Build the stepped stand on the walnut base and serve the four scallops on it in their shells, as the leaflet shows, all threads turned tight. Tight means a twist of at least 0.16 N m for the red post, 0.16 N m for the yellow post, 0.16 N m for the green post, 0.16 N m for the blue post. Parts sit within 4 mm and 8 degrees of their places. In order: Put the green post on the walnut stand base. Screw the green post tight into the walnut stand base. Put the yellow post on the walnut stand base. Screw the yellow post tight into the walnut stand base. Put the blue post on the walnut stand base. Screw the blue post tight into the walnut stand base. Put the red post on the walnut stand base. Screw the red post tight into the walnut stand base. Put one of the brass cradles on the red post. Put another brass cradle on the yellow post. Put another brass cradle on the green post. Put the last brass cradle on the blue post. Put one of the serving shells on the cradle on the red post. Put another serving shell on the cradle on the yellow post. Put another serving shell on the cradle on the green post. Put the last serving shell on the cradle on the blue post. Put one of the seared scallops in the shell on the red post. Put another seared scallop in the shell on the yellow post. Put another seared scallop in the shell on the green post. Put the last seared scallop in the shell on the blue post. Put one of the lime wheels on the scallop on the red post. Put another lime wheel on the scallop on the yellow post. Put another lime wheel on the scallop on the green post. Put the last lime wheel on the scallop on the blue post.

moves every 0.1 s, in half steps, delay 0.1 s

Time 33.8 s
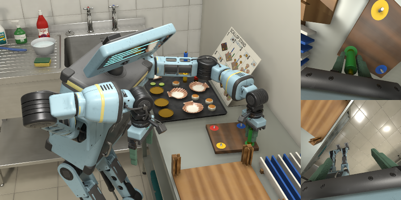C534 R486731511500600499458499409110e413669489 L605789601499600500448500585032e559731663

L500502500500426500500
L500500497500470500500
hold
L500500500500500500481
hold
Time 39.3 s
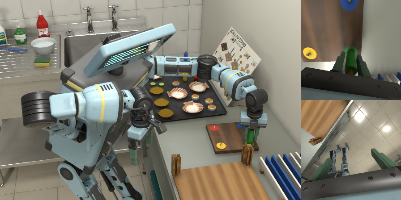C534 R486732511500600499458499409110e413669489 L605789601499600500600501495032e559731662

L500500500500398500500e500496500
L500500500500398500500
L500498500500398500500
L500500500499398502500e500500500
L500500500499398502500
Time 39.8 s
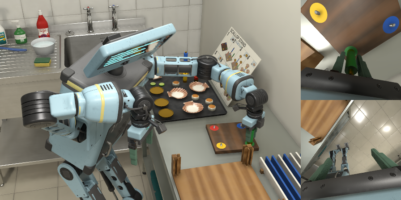C534 R486731511500600499458499409110e413669489 L605789601500600501562500579032e559731662

L500500500500398500500
L500502500500398500500e500498500
L500502500500400500500
L500498500500398500500
L500500500500414500500
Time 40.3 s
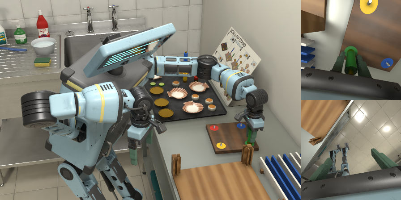C534 R486731511500600499458499409110e413669489 L605789601500600500471500596032e559731662

L500500500500454500500
L500500500500486500500
hold
L500500500498500499481
hold
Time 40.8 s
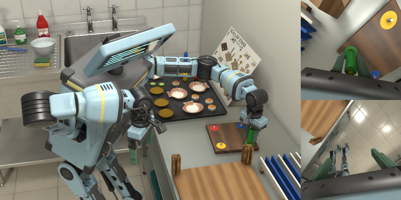C534 R486731511500600499458499409110e413669489 L605789601500600500435500576032e559731662

hold
hold
L500500500500518500500
L500500500500560500500e500494500
L500500500498596499500
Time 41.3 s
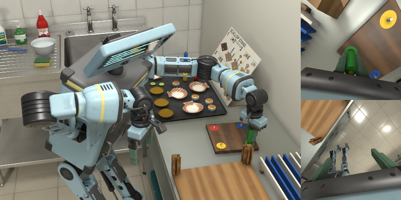C534 R486731511500600499458499409110e413669489 L605789601500600500439500579023e559731662

L500500500500608500500
L500500500500610500500
L500500500500610500500e500496500
L500500500500610500500
L500500500500612500500
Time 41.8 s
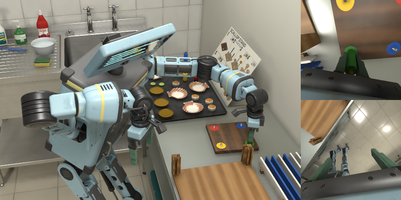C534 R486731511500600499458499409110e413669489 L605789601499600500531500595023e559731662

L500500500500610500500e500498500
L500500500500610500500
L500500500500610500500
L500500500500610500500e499498502
L500500500500610500500
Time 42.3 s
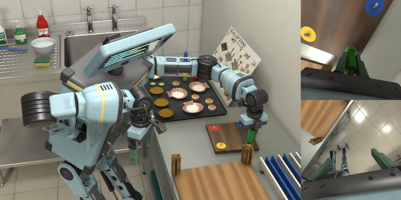C534 R486731511500600499458499409110e413669489 L605789601499600501598501521023e559731662

L500500500501610498500
L500500500498610499500e500498503
L500500500500612500500
L500500500501610498500
L500500500498610499500e500498503
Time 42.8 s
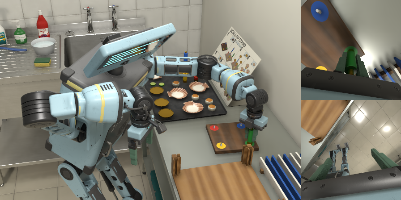C534 R486731511500600499458499409110e413669489 L605789601500600501568501426023e559731662

L500500500498606499500
L500500500500592497500
L500500500498576499500
L500500500498564499500
L500500500498556499500
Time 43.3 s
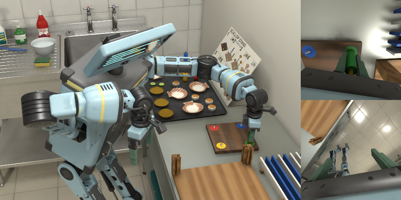C534 R486732511500600499458499409110e413668489 L605789601500600500484500401023e559731662

L500500500498546499500e501494506
L500500500498538499500
L500500500498530499500
L500500500500522500500
L500500500500514500500
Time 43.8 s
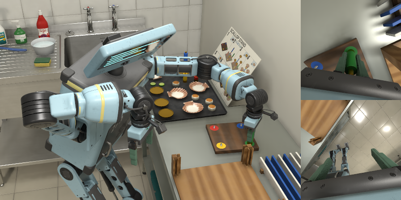C534 R486731511500600499458499409110e413669489 L605789601500600500447500415023e559730663

L500500500500510500500
L500500500500498500500
hold
hold
hold
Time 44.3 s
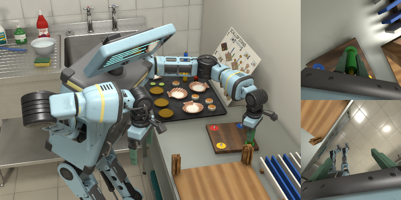C534 R486731511500600499458499409110e413669489 L605789601500600500443500418023e559731663

hold
L500500500500498500510
L500500500500498500509
hold
hold
L500500500500478500500
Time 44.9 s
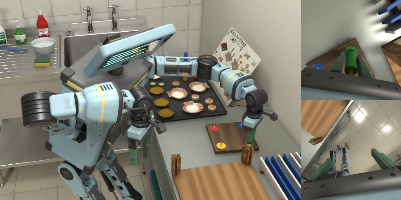C534 R486731511500600499458499409110e413669489 L605789601500600500443500418032e559731663

L500500500500436500500
L500500500500404500500
L500500500500394500500e500496500
L500500500499412502500
L500500500500454500500
